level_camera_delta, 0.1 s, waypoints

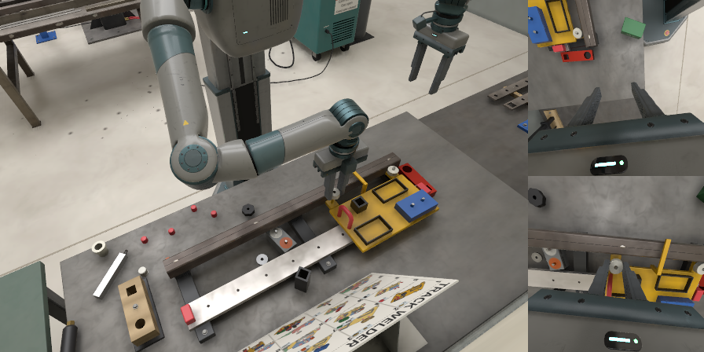R 159 728 563, 0 100 0, 91 0 42, 29. L 443 577 844, 0 100 0, -48 0 88, 69. Base. Camera 835, -4 76 65, 100 5 0

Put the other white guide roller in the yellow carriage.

R501501501500500500471 L499500499500500500500 B500500500
